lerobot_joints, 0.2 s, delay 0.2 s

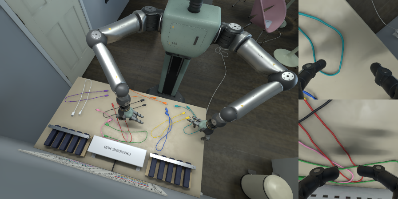R joints 96 39 -115 93 -62 -2 40, 592 -234 77, 15 4 -99, -23 97 0, 25, tips 0 -22 129, 23 101 130, 0 20 130, -23 102 130. L joints 95 47 -116 100 -60 0 3, 534 256 54, 6 -10 -99, 76 65 -2, 73, tips 0 46 145, 23 -102 130, 0 -44 147, -23 -102 129. Torso joints 771. Base. Camera 858 -48 966, -46 -8 -89, -26 96 5
{"right_j1.pos": 96.4, "right_j2.pos": 39.4, "right_j3.pos": -114.8, "right_j4.pos": 93.1, "right_j5.pos": -62.0, "right_j6.pos": -1.9, "right_j7.pos": 40.2, "right_grip.pos": 20, "right_thumb_x.pos": 0.0, "right_thumb_y.pos": -22.2, "right_thumb_z.pos": 128.9, "right_index_x.pos": 23.0, "right_index_y.pos": 101.3, "right_index_z.pos": 130.4, "right_middle_x.pos": 0.0, "right_middle_y.pos": 20.3, "right_middle_z.pos": 130.3, "right_ring_x.pos": -23.0, "right_ring_y.pos": 102.2, "right_ring_z.pos": 129.6, "left_j1.pos": 95.0, "left_j2.pos": 47.2, "left_j3.pos": -116.4, "left_j4.pos": 99.9, "left_j5.pos": -60.2, "left_j6.pos": 0.1, "left_j7.pos": 2.6, "left_grip.pos": 58, "left_thumb_x.pos": 0.0, "left_thumb_y.pos": 46.1, "left_thumb_z.pos": 145.0, "left_index_x.pos": 23.0, "left_index_y.pos": -102.2, "left_index_z.pos": 129.6, "left_middle_x.pos": 0.0, "left_middle_y.pos": -44.2, "left_middle_z.pos": 146.7, "left_ring_x.pos": -23.0, "left_ring_y.pos": -102.4, "left_ring_z.pos": 128.8, "t1.pos": 770.5, "forward.pos": 0.0, "left.pos": 0.0, "turn_left.pos": 0.0}

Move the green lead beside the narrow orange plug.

{"right_j1.pos": 91.4, "right_j2.pos": 22.0, "right_j3.pos": -111.6, "right_j4.pos": 77.5, "right_j5.pos": -64.5, "right_j6.pos": 1.0, "right_j7.pos": 48.4, "right_grip.pos": 20, "right_thumb_x.pos": 0.0, "right_thumb_y.pos": -22.3, "right_thumb_z.pos": 128.7, "right_index_x.pos": 23.0, "right_index_y.pos": 102.1, "right_index_z.pos": 129.5, "right_middle_x.pos": 0.0, "right_middle_y.pos": 20.8, "right_middle_z.pos": 130.2, "right_ring_x.pos": -23.0, "right_ring_y.pos": 102.2, "right_ring_z.pos": 129.0, "left_j1.pos": 95.0, "left_j2.pos": 47.3, "left_j3.pos": -116.4, "left_j4.pos": 100.0, "left_j5.pos": -60.2, "left_j6.pos": 0.1, "left_j7.pos": 2.6, "left_grip.pos": 58, "left_thumb_x.pos": 0.0, "left_thumb_y.pos": 46.3, "left_thumb_z.pos": 145.1, "left_index_x.pos": 23.0, "left_index_y.pos": -103.5, "left_index_z.pos": 128.4, "left_middle_x.pos": 0.0, "left_middle_y.pos": -44.1, "left_middle_z.pos": 146.8, "left_ring_x.pos": -23.0, "left_ring_y.pos": -102.7, "left_ring_z.pos": 128.7, "t1.pos": 770.8, "forward.pos": 0.0, "left.pos": 0.0, "turn_left.pos": 0.0}
